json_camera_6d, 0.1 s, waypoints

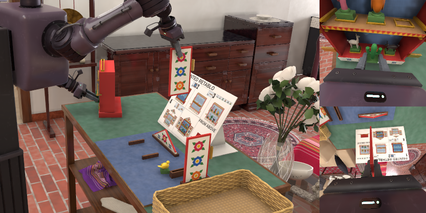R 77 -214 1607, 34 78 53, -48 -34 81, 7. L -342 -44 2125, 84 46 30, 12 38 -92, 33. Base. Camera 825, 4 -93 -37
{"right": {"position": [0.077, -0.214, 1.607], "rotation": [-0.812, 0.524, -0.257, -0.477, -0.342, 0.810], "gripper": 0.007}, "left": {"position": [-0.342, -0.044, 2.125], "rotation": [0.535, -0.804, -0.258, 0.122, 0.376, -0.919], "gripper": 0.033}, "base": [0.000, 0.000, 0.000]}

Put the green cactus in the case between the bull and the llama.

{"right": {"position": [0.077, -0.214, 1.607], "rotation": [-0.819, 0.513, -0.258, -0.470, -0.341, 0.814], "gripper": 0.000}, "left": {"position": [-0.333, -0.041, 2.127], "rotation": [0.533, -0.803, -0.265, 0.108, 0.375, -0.921], "gripper": 0.023}, "base": [0.000, 0.000, -0.001]}
